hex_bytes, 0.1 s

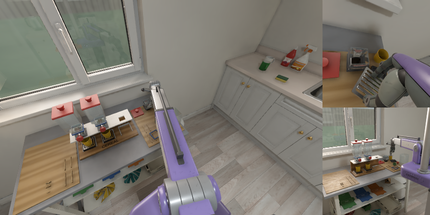R -63 736 785, -10 96 -25, 15 26 95, 47, tips 16 11 123, 23 67 122, 6 78 124, -8 29 65, -17 31 57. Base. Camera 874, 0 71 71, 100 0 0

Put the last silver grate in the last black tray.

7BB86A7EE7F4848997A80800800800800800800800800800800800800800800800800800800
